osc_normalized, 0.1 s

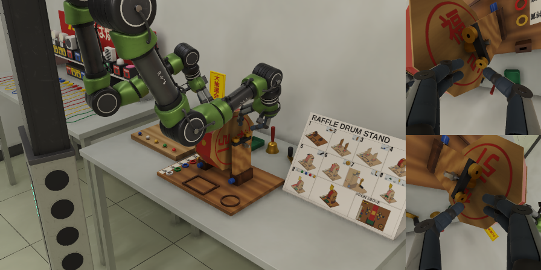R 562 12 248, -23 63 -74, -73 40 56, 31, tips 0 -25 145, 12 23 147, -12 24 147. L 507 195 244, 23 -48 -85, 23 87 -43, 32, tips 0 25 145, 12 -24 147, -12 -24 147. Base. Camera -217 -1250 905, 39 82 -43, 90 -44 -3

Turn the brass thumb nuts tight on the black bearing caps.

[0.010, 0.006, -0.012, -0.062, -0.105, 0.159, 0.51, 0.000, 0.000, 0.000, 0.000, 0.000, 0.000, 0.000, 0.000, 0.000, 0.011, 0.001, -0.006, 0.107, -0.020, -0.151, 0.50, 0.000, 0.000, 0.000, 0.000, 0.000, 0.000, 0.000, 0.000, 0.000, 0.000, 0.000, 0.000]
